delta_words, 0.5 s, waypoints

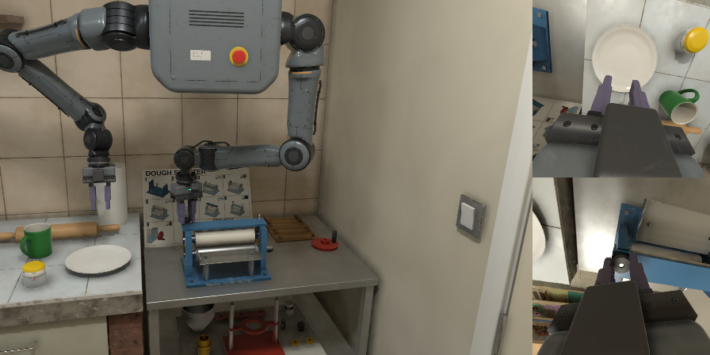R -242 584 1449, -1 100 -1, 79 1 61, 27. L -500 526 1384, 7 97 -25, -97 0 -26, 32. Base. Camera 761, 1 29 96, 100 -4 0

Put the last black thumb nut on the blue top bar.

R down 1 open 12 L right 0
